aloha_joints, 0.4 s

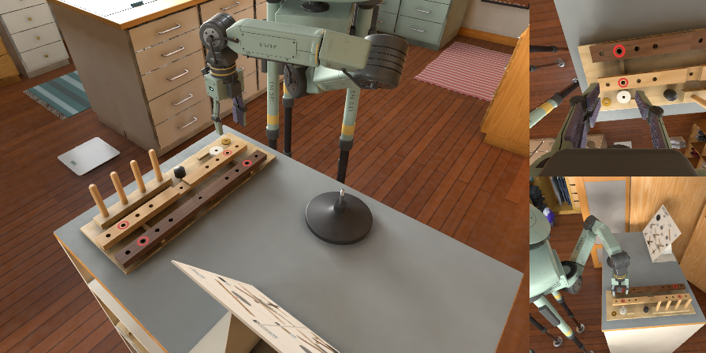R joints -43 117 61 133 51 91 25, 459 -167 134, -1 1 -100, 85 -53 -1, 58. Torso joints 577. Base. Camera 1224 161 685, -71 -22 -67, -27 96 -2
[-0.750, 2.036, 1.064, 2.314, 0.891, 1.591, 0.433, 0.48, 0.577, 0.000, 0.000, 0.000]

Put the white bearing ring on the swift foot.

[-0.499, 1.914, 1.223, 2.357, 1.089, 1.554, -0.207, 0.48, 0.577, 0.000, 0.000, 0.000]
